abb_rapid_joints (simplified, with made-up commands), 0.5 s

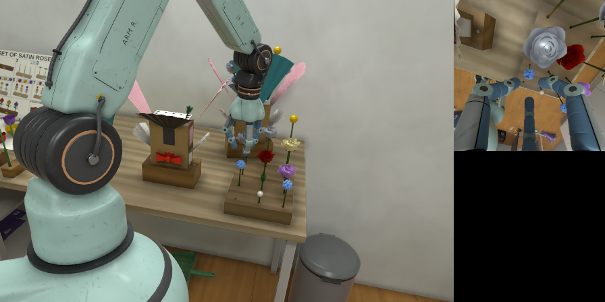R joints 58 27 106 10 44 65, 246 -406 136, 0 1 -100, -64 -77 -1, 36, tips 0 -26 146, 23 13 146, -23 13 146. Torso joints 273. Base. Camera -524 -73 570, 83 -31 -47, -31 -95 7
MoveAbsJ [57.5,27.1,105.9,10.2,43.6,64.9], v10, fine, tool0;
g_MoveTo 36.0;
Set_thumb [0.0,-25.8,146.1];
Set_index [22.6,13.0,146.3];
Set_middle [-22.6,12.9,146.4];
Set_torso [273.3];
Set_base [0.0,0.0,0.0];

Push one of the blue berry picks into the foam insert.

MoveAbsJ [56.3,33.3,106.8,11.6,35.9,64.1], v150, fine, tool0;
Set_thumb [0.0,-25.9,146.1];
Set_index [22.7,13.0,146.2];
Set_middle [-22.8,12.9,146.4];
Set_base [0.0,-0.1,0.0];
